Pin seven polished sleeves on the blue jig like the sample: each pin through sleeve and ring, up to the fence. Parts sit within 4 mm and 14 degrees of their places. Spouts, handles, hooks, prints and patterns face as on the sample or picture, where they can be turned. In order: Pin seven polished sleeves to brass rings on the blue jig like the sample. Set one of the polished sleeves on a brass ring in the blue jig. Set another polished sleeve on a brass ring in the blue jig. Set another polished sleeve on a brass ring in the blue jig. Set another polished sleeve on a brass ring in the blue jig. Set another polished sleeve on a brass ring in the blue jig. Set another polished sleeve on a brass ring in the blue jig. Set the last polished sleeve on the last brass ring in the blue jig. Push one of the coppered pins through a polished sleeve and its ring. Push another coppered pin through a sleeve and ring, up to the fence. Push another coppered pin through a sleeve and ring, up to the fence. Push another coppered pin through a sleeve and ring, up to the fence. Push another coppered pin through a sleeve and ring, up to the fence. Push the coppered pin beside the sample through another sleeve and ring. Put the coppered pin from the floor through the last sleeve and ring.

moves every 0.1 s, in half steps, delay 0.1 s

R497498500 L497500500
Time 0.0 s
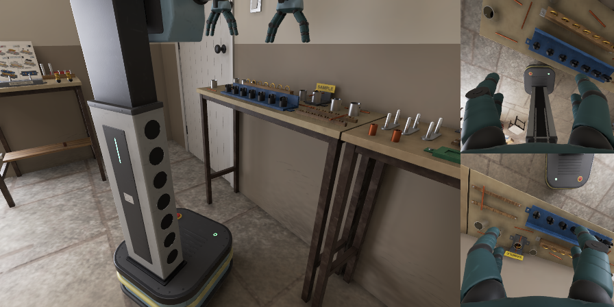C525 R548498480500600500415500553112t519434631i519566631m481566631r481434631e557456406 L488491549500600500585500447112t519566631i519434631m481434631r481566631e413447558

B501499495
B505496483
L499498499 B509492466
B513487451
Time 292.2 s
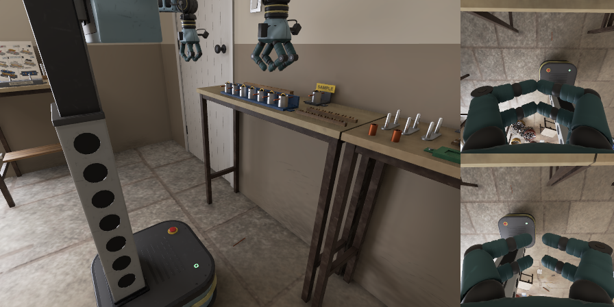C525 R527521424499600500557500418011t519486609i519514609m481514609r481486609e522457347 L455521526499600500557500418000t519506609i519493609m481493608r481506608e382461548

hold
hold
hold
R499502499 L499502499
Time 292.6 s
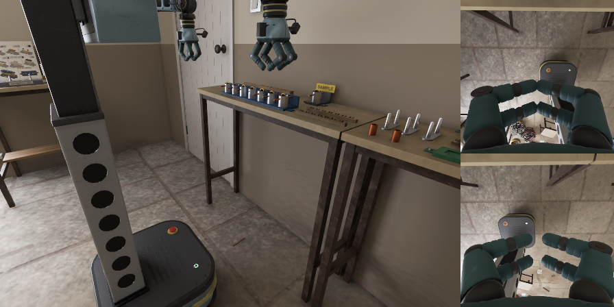C525 R526521423500600500557500418011t519486609i519514609m481514609r481486609e521457347 L454521526500600500557500418000t519506609i519493609m481493608r481506608e381461548

R497506497e500508500 L497506497e500508500
R497514497e500516500 L496514499e500516500
R499522499e501526501 L497524500e501526501
R500532500e501532501 L500532500e503534500
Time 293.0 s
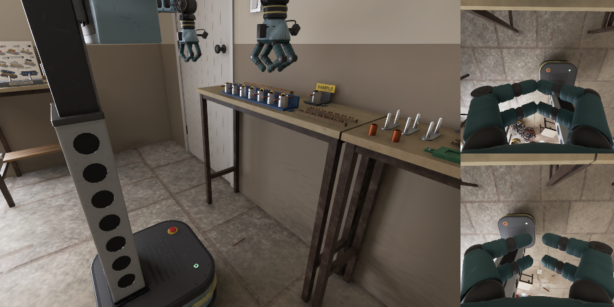C525 R526521423500600500557500418011t519486609i519514609m481514609r481486609e521459347 L454522526500600500557500418000t519506609i519493609m481493608r481506608e381462548

R500542500e501540501 L500542500e503540500
R497550500e501546501 L499550499e503546500
R497558500e501552501 L499558499e501552501
R497560500e501554501 L499560499e501556501
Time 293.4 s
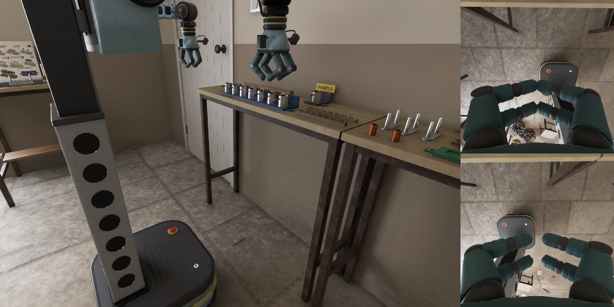C525 R526528423500600500557500418011t519486609i519514609m481514609r481486609e522465347 L454529526500600500557500418000t519506609i519493609m481493608r481506608e381468548

R499560499e501558501 L499558499e501558501
R499554499e500554500 L499554499e500554500
R499554499e500556500 L499554499e500554500
R499554499e500556500 L499554499e500556500
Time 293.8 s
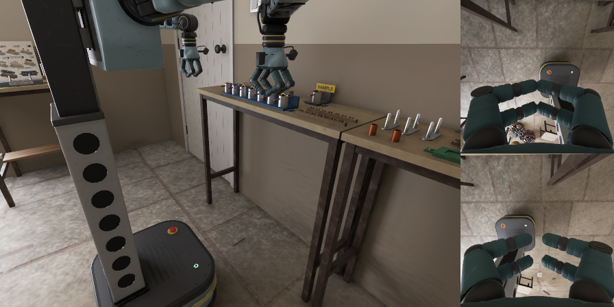C525 R526538423500600500557500418011t519486609i519514609m481514609r481486609e522474347 L454539526500600500557500418000t519506609i519493609m481493608r481506608e381477548

R499558499e500558500 L499558499e500558500
R499558499e500558500 L497558500e500560500
R499558499e500560500 L497558500e500560500
R499556499e501560501 L499558499e500560500
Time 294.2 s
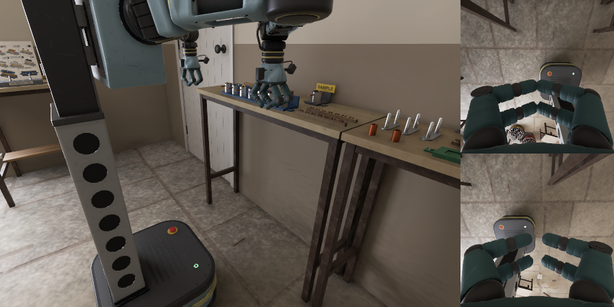C525 R526547423500600500557500418011t519486609i519514609m481514609r481486609e522484347 L454547526500600500557500418000t519506609i519493609m481493608r481506608e381487548

R499554499e501556501 L499554499e503556500
R499548499e500548500 L499548499e501550501
R499548499e501548501 L499546499e501548501
R499544499e500544503 L499544499e501546501
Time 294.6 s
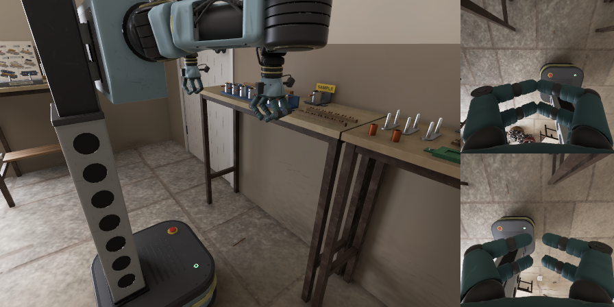C525 R526557423499600500557500418011t519486609i519514609m481514609r481486609e522493347 L454558526500600500557500418000t519506609i519493609m481493608r481506608e381496548

R497546500e501548501 L499546499e501546501
R497546500e501548501 L499548499e501548501
R499546499e500548500 L499546499e501546501
R499546499e500546500 L499546499e500546500
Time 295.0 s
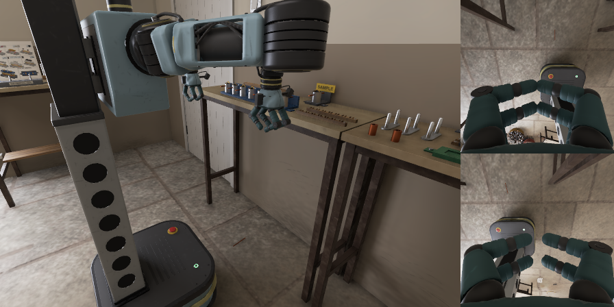C525 R526565423500600500557500418011t519486609i519514609m481514609r481486609e522501347 L454565526500600500557500418000t519506609i519493609m481493608r481506608e381504548

R500548500e500548500 L499548499e500548500
R499552499e501554501 L500552500e500554500
R499550499e500552500 L499548501e501552501
R499550499e501550501 L499550501e500552500
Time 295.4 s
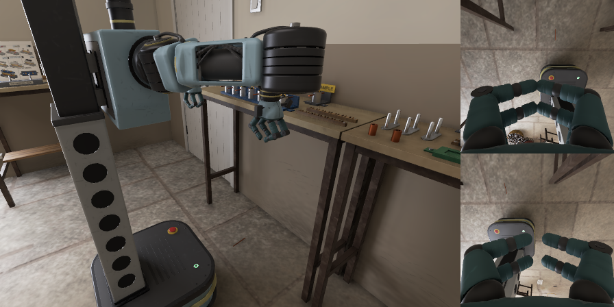C525 R526573423500600500557500418011t519486609i519514609m481514609r481486609e522509347 L454574526500600500557500418000t519506609i519493609m481493608r481506608e381512548

R499546499e500546500 L499546499e501548501
R499546499e500546500 L499546499e501548501
R500548500e501548501 L499548499e501548501
R499548499e500548503 L499548499e501548501
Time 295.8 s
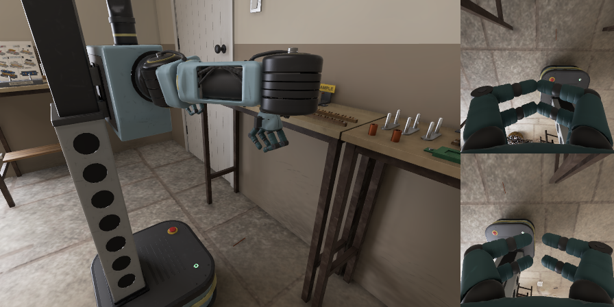C525 R526581423500600500557500418011t519486609i519514609m481514609r481486609e522517347 L454582526500600500557500418000t519506609i519493609m481493608r481506608e381520548

R499548499e501550501 L499548499e500550500
R497546500e501548501 L499546499e501548501
R499542499e500544503 L499542499e501544501
R500546500e501546501 L497546500e500546500
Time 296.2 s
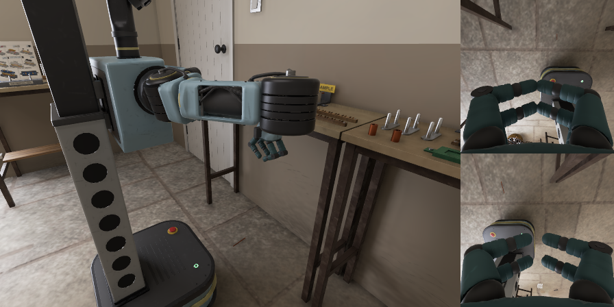C525 R526589423500600500557500418011t519486609i519514609m481514609r481486609e522525347 L454589526500600500557500418000t519506609i519493609m481493608r481506608e381529548

R500544500e500546500 L499546499e500546500
R499548499e501550501 L500548500e501550499
R499544499e500546500 L500544500e501546501
R499544499e500546500 L500542500e500544500
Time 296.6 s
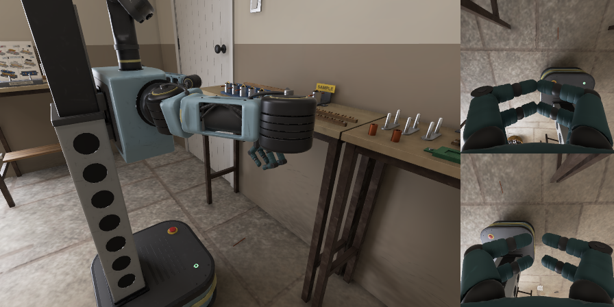C525 R526597423500600500557500418011t519486609i519514609m481514609r481486609e522533347 L454598526500600500557500418000t519506609i519493609m481493608r481506608e381536548

R499544499e500548500 L499544499e500546500
R497544500e500548500 L499544499e500548500
R497538500e500548500 L499538499e500548500
R500530500e501538501 L497530500e500538497
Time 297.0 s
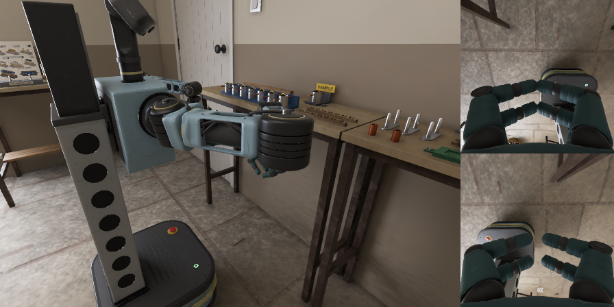C525 R526605423500600500557500418011t519486609i519514609m481514609r481486609e521541347 L454605526500600500557500418000t519506609i519493609m481493608r481506608e381544548

R500520500e500526500 L497520500e501526501
hold
hold
hold
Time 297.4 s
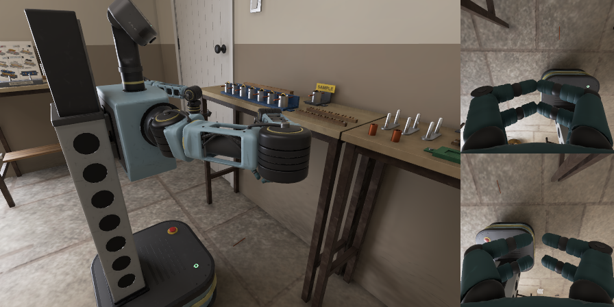C525 R526609423500600500557500418011t519486609i519514609m481514609r481486609e521546347 L454609526500600500557500418000t519506609i519493609m481493608r481506608e381549548

hold
R499502499 L500502500
R499506499 L500506500
R499514499e501514501 L499514499e501516499
R499522499e500524500 L499524499e501526499
R500532500e500536500 L499532499e500536500
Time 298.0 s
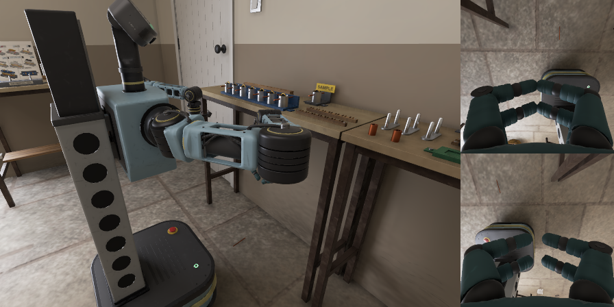C525 R526610423500600500557500418011t519486609i519514609m481514609r481486609e521547347 L454610526500600500557500418000t519506609i519493609m481493608r481506608e381550548

R500540500e500542500 L500540500e500542500
R500548500e501550501 L499548499i500503499e500550500
R499556499e501554501 L499556499e501554501
R499562499e501554501 L499562499e501554501
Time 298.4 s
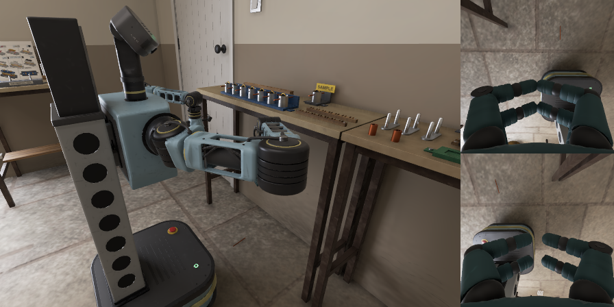C525 R526615423500600500557500418011t519486609i519514609m481514609r481486609e521553347 L454616526500600500557500418000t519506609i519493609m481493608r481506608e381556548

R499560499e501550501 L500558500e501550501
R497552500e501546501 L500552500i500502498e501546501
R497544500e501544501 L500544500e501544501
R499538499e500540500 L499540499e501542501
